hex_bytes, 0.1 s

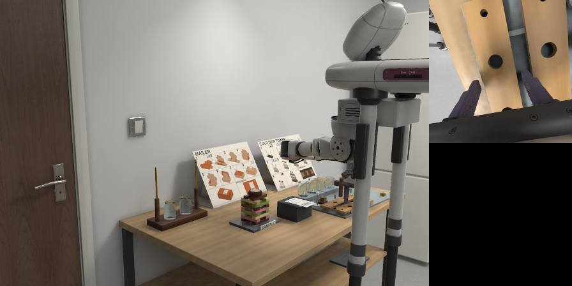R 655 602 1794, -13 98 -11, -66 0 75, 68. Base. Camera 1419, 0 17 99, 100 1 0

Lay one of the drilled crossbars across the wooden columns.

7FE802806800800800626800800800
